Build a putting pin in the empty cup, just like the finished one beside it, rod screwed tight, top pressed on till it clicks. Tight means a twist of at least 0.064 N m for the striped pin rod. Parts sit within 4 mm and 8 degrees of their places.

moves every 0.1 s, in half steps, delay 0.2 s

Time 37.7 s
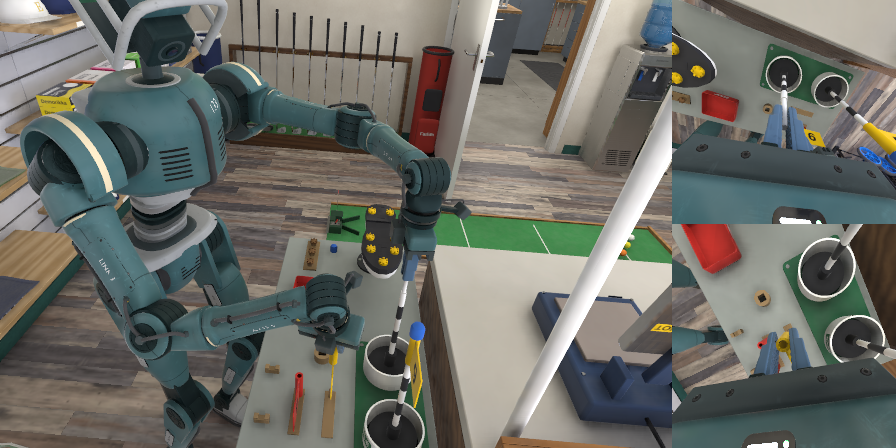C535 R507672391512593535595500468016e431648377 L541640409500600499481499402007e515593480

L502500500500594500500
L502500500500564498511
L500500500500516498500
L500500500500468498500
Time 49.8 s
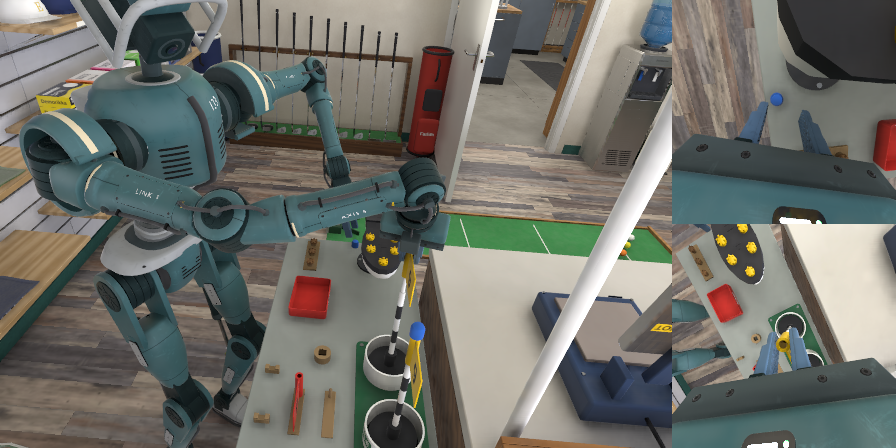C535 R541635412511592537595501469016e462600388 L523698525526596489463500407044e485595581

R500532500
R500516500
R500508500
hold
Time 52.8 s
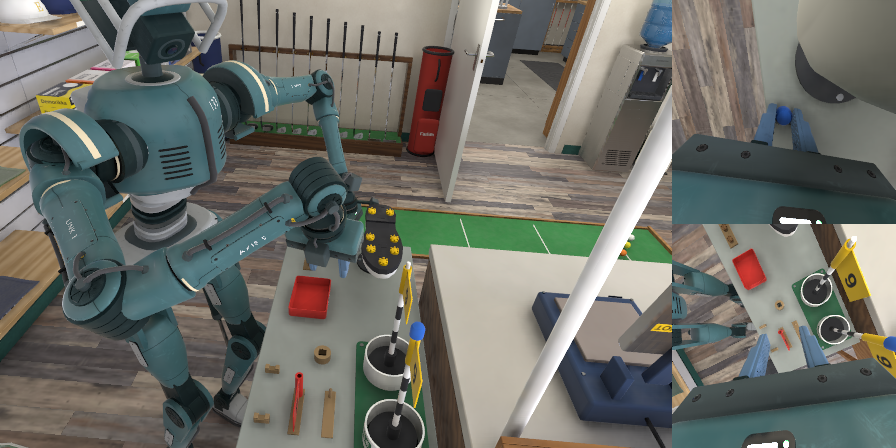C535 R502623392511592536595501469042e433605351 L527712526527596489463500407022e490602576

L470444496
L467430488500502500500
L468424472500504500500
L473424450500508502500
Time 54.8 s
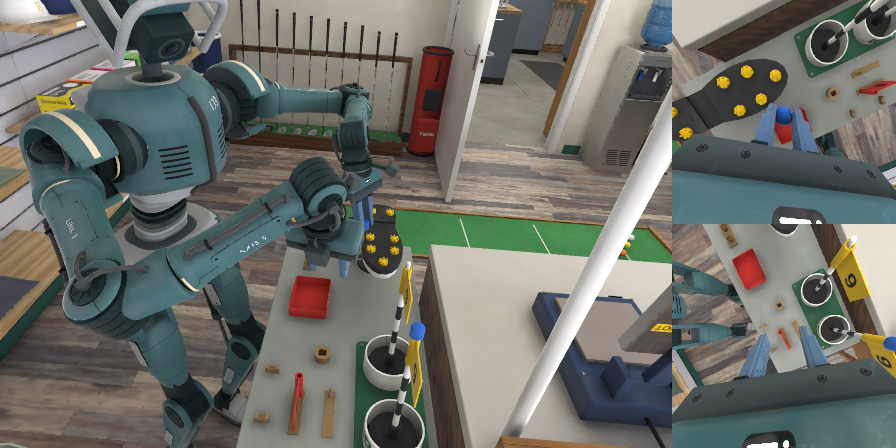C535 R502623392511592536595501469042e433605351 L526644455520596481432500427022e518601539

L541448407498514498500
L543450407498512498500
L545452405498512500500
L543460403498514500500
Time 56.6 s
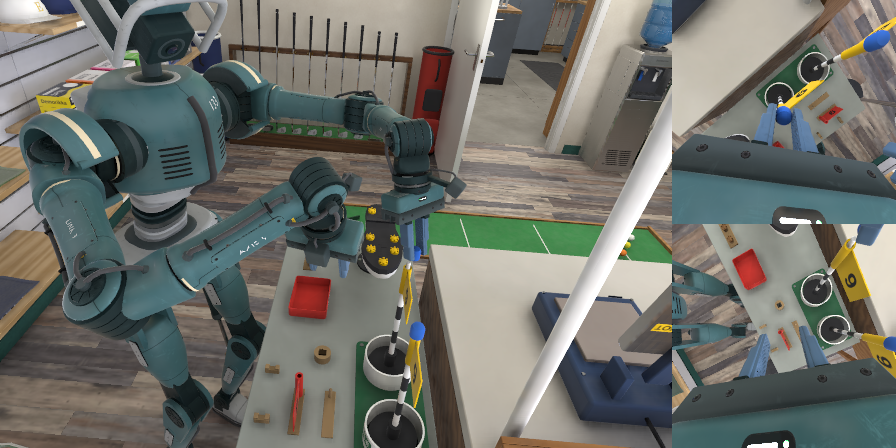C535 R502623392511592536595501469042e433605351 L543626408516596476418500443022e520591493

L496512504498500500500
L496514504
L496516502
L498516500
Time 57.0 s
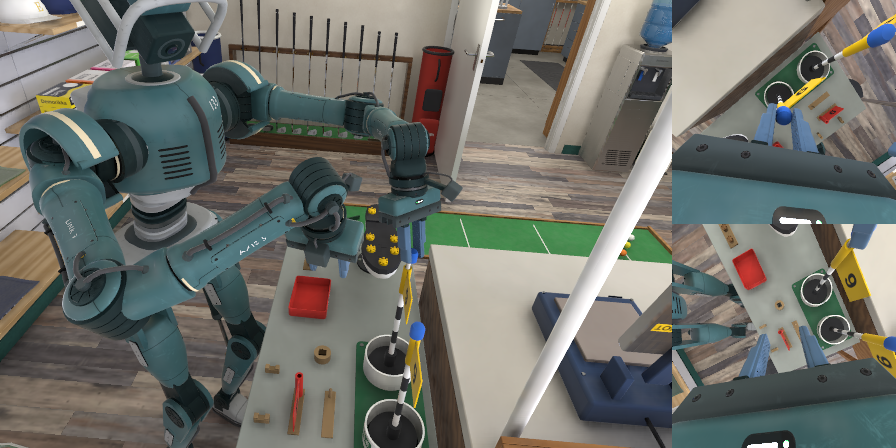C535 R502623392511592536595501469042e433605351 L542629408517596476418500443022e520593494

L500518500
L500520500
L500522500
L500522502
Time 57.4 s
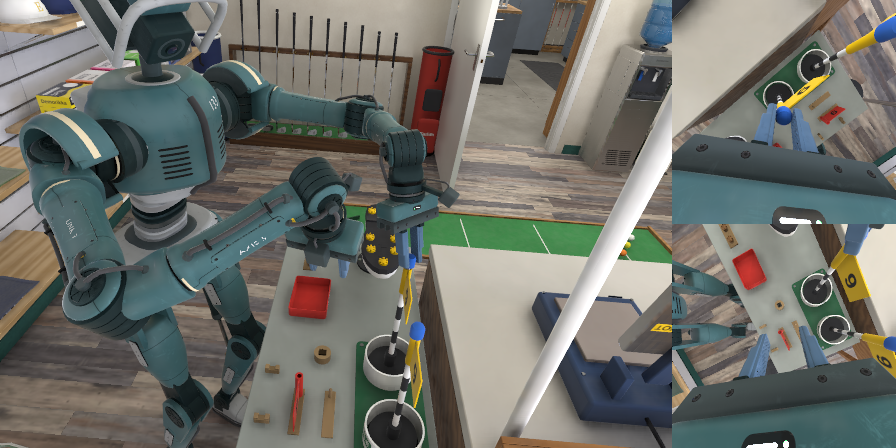C535 R502623392511592536595501469042e433605351 L541632408517595475417500444022e521594495

L500526502
L502530500
hold
hold
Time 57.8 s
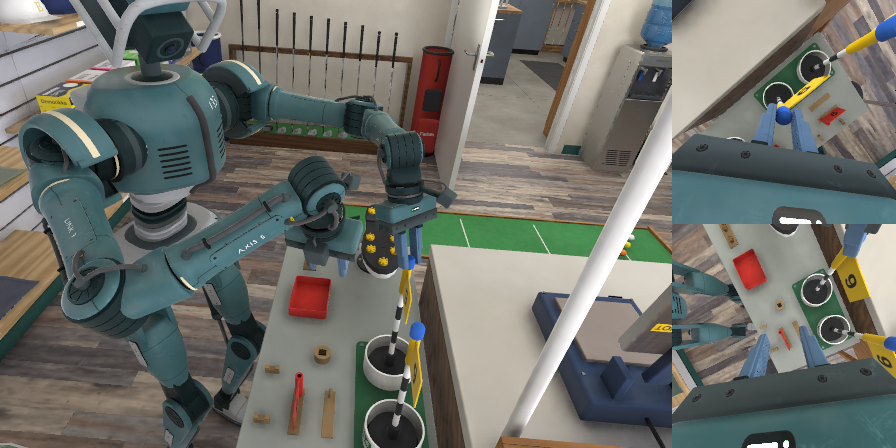C535 R502622393511592536595500469042e433605351 L541632408518595474417500444022e521595495

L502526500
L502522500
L500512500
L500504500
L502498500
L502492500
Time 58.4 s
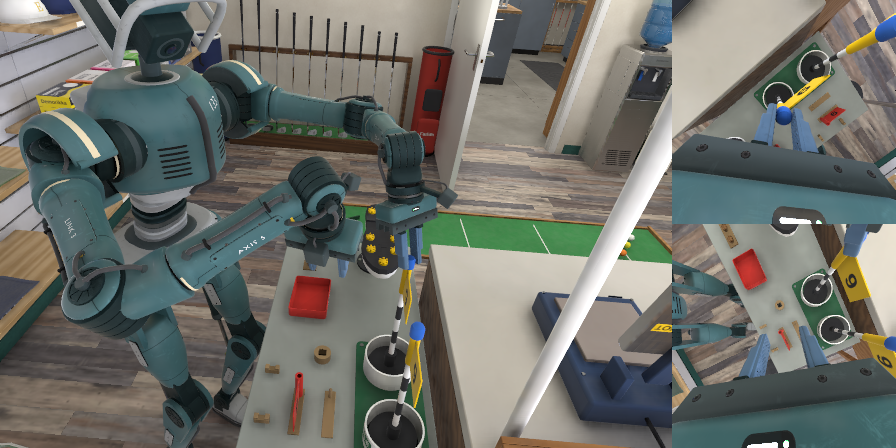C535 R502623392511592536595501469042e433605351 L541632408517595475417500444022e521594495

L500490500
hold
hold
hold
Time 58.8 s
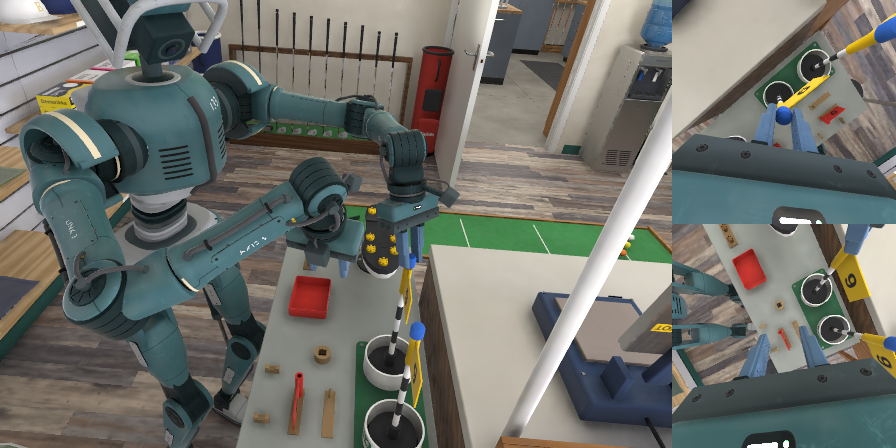C535 R502622392511592536595501469042e433605351 L541631409516596476417500444022e521594495

hold
L500498500
L500496500
L500492500
L500492500
hold
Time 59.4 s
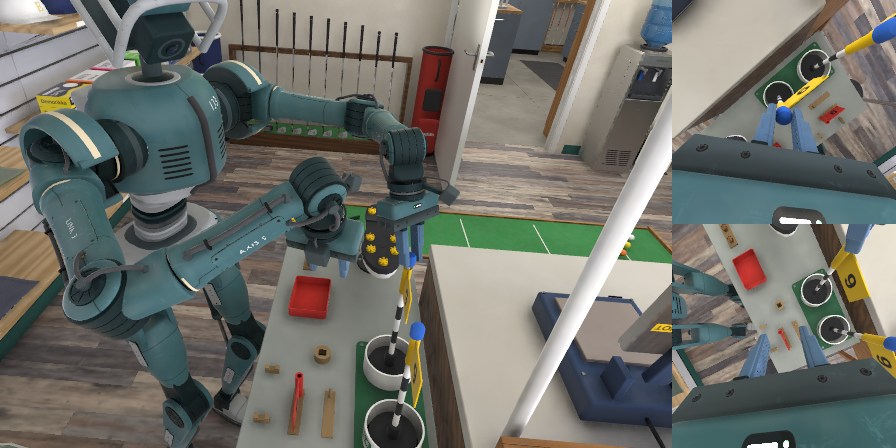C535 R502622392511592536595501469042e433605351 L541630409516596476417500444022e521593495

L500500500
L500506500
L500514500
L500520500
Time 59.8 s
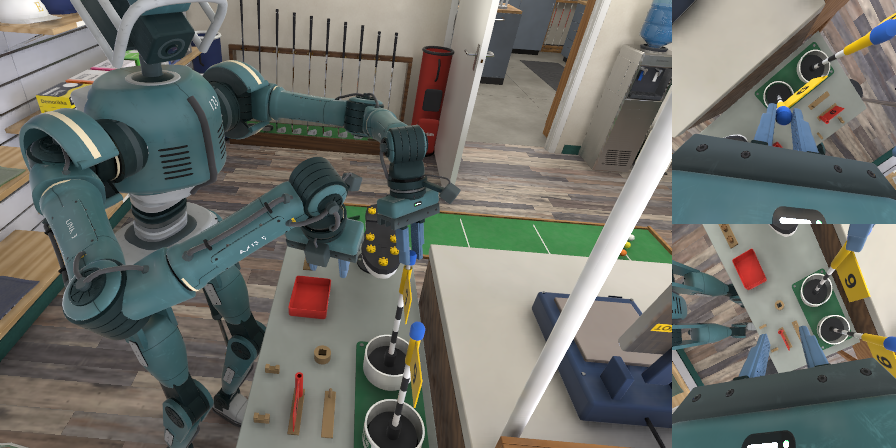C535 R502623392511592536595501469042e433605351 L541630409516596476417500444022e520593495

L500522500
L500522500
L500526502
L502532502
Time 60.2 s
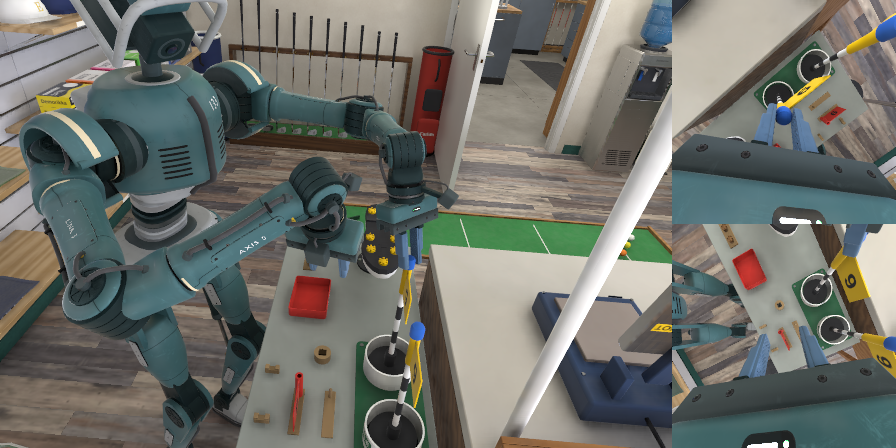C535 R502622392511592536595501469042e433605351 L541632408517595475417500444022e521594495

L502534500
L502536500
L502534500
L502532502
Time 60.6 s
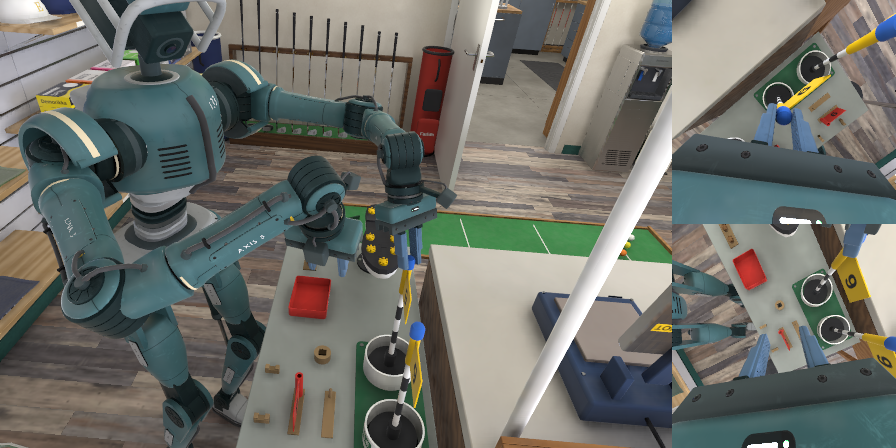C535 R502622393512592536595500469042e433605351 L541633408518595474417500443022e521595495

L502526502
L502518500
L502508500
L500500500
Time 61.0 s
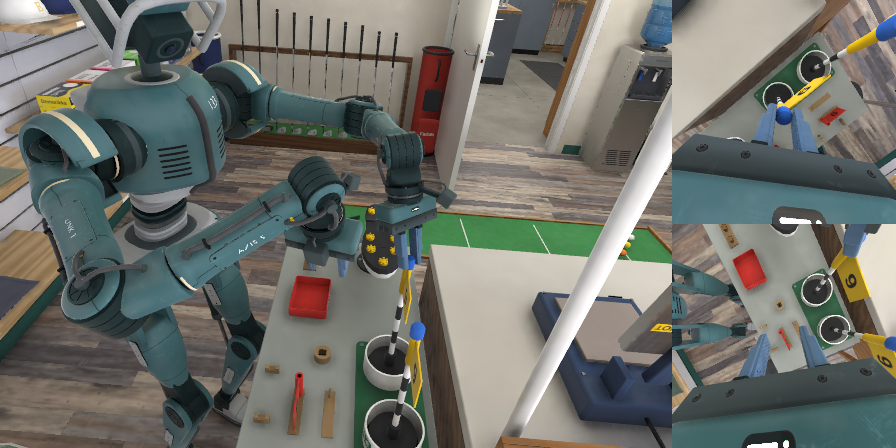C535 R502622392511592536595501469042e433605351 L541633409517595475418500443022e521595495

L500492500
L500488500
L500488500
hold
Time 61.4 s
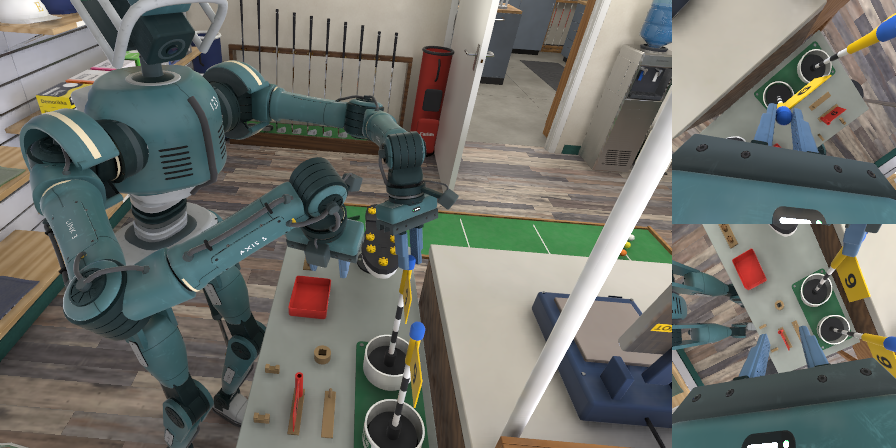C535 R502623392511592536595501469042e433605351 L541632408517595475417500444022e521594495

hold
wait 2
L500502500
L500506500
L500508502
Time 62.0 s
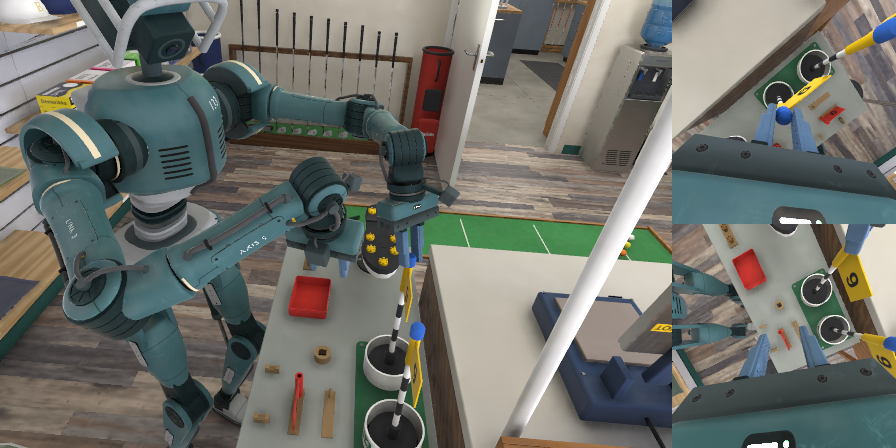C535 R502622392511592536595501469042e433605351 L541631408517595475417500444022e521593495

L498506502
L500504502500500500520
L500502500
hold
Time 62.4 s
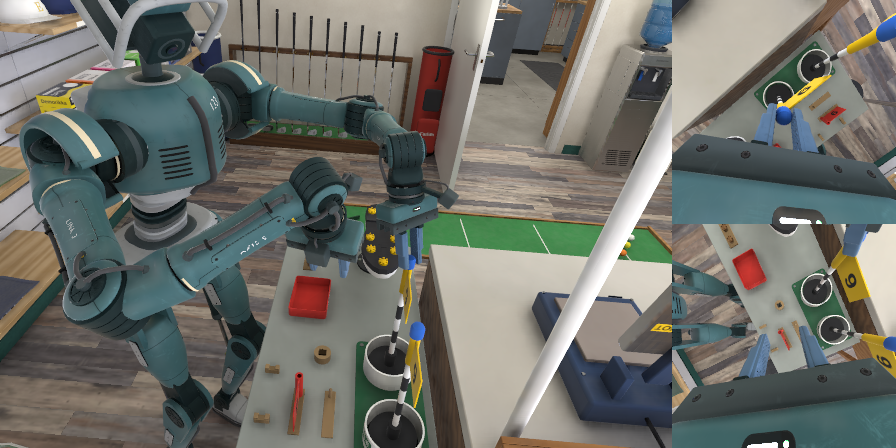C535 R502623392511592536595501469042e433605351 L541632409517595475417500444027e521594495

hold
L500498500
L500490500
L500478500
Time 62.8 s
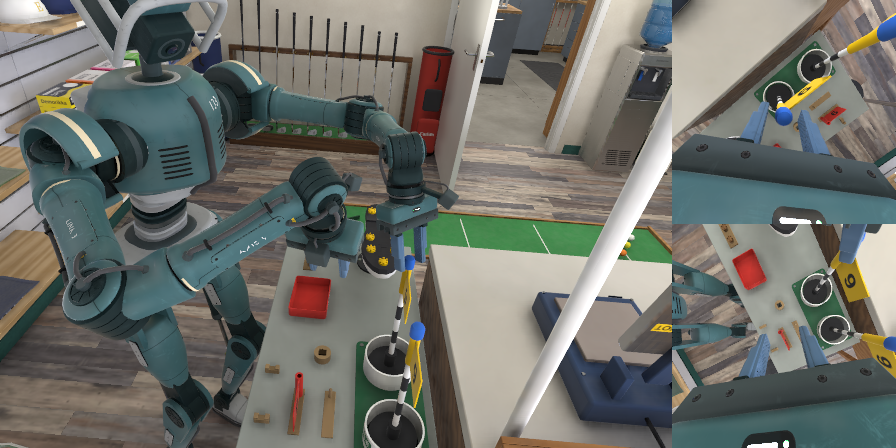C535 R502623392511592536595501469042e433605351 L541632409517595475417500444042e521594495

L498454500
L494434504
L481426513
L466434524
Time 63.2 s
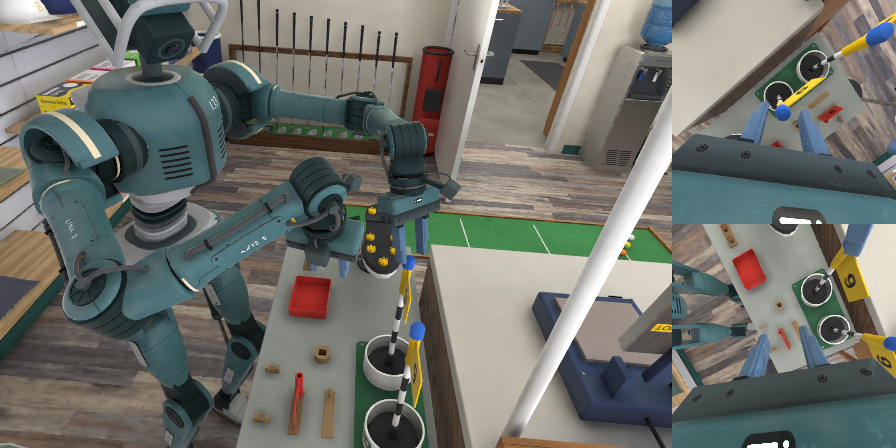C535 R502623392511592536595501469042e433605351 L541622409517595475417500444042e520590494

L447456536
L433476547
L435492546
L450498535
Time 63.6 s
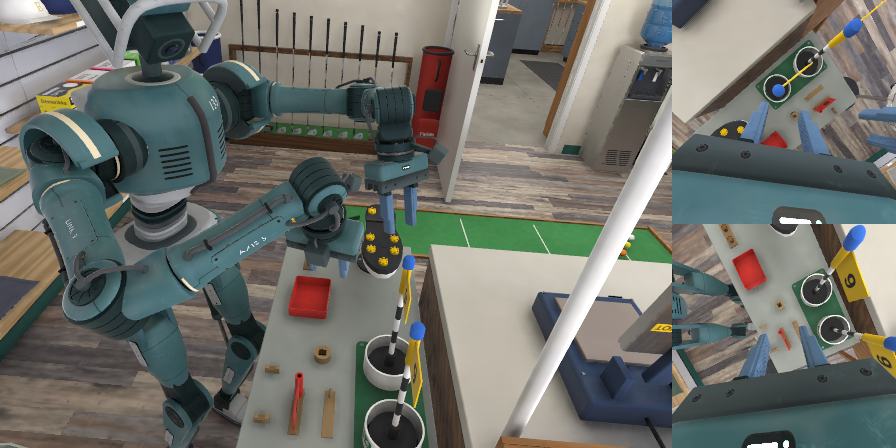C535 R502623392511592536595501469042e433605351 L529614417517595475417500444042e521586501

L471502520
L485502509
hold
hold
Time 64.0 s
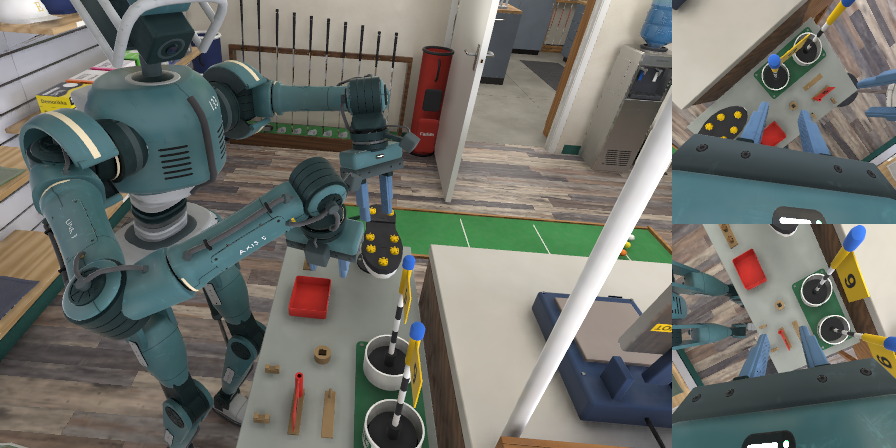C535 R502623392511592536595501469042e433605351 L524614421517595475417500444042e522586505

hold
hold
hold
hold
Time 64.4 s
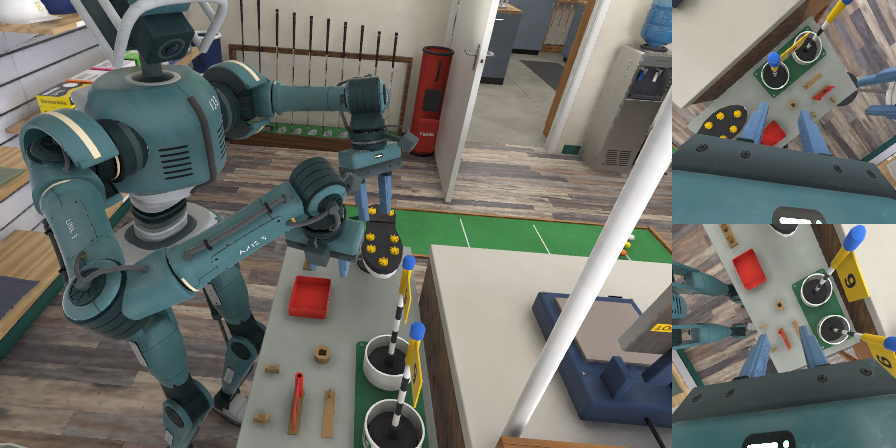C535 R502623392511592536595501469042e433605351 L523614421517596475417500444042e522586505

hold
hold
hold
hold
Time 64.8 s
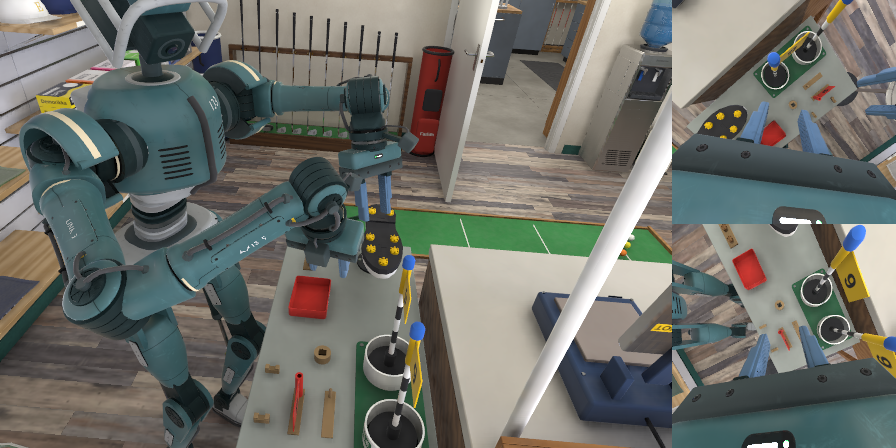C535 R502623392511592536595501469042e433605351 L523614421517596475417500444042e522586505

done
